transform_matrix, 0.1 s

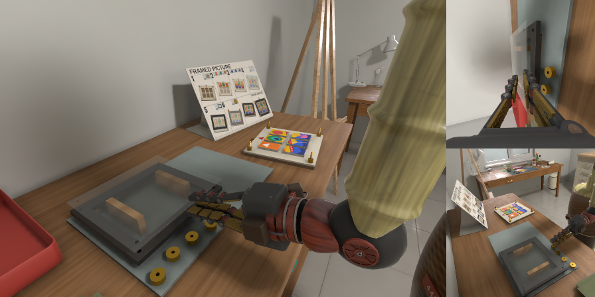R 630 5 923, 90 -32 -28, -27 8 -96, 13. Base. Camera 490 336 1218, 24 -86 -44, -97 -26 -1
matrix: -0.330 -0.270 0.905 0.630 -0.944 0.080 -0.320 0.005 0.014 -0.960 -0.281 0.923; gripper: 0.013
base: 0.000 0.000 0.000

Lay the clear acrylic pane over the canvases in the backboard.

matrix: -0.329 -0.252 0.910 0.633 -0.944 0.083 -0.319 0.009 0.005 -0.964 -0.266 0.909
